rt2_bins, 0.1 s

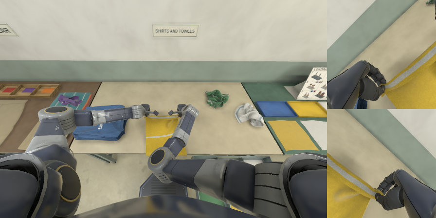R 543 -120 948, 0 0 -100, 100 8 0, 3, tips 19 40 123, 21 59 126, 4 58 125, -12 52 122, -27 55 110. L 543 121 947, 0 0 -100, -100 10 0, 0, tips 11 -42 122, 21 -55 124, 4 -57 126, -13 -51 122, -28 -53 109. Base. Head 0 54. Camera 107 1 1638, 58 0 -82, 0 -100 0

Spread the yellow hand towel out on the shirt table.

0 128 128 128 128 128 128 254 128 128 128 128 128 128 128 128 128 128 128 128 128 128 128 128 128 128 128 128 128 255 128 128 128 128 128 128 128 128 128 128 128 128 128 128 128 128 128 128 128 128
